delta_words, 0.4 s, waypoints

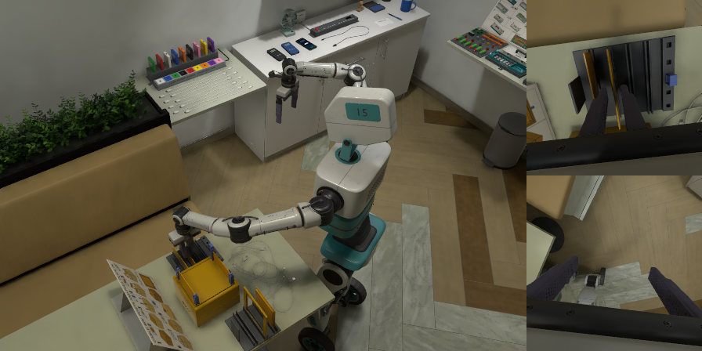R 137 1514 1860, 0 100 0, 55 0 84, 128. L -301 1831 1271, 0 100 0, 81 0 59, 24. Base. Camera 1906, 1 72 69, 100 -2 0

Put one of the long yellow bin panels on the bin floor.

R right 0 L down 11 tipaway 0 close 24 B500500500
